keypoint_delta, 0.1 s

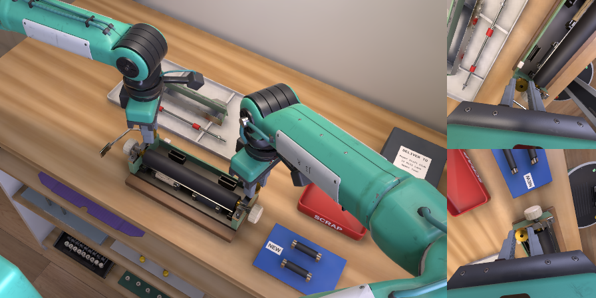R 95 722 441, 0 100 -1, -69 -1 -73, 23. L -110 723 561, 0 100 0, -12 0 -99, 23. Base. Camera 812, 4 81 59, 100 -5 0

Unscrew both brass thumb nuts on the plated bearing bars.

R500500500477500488524500513 L500500499512500524489500477 B500500500
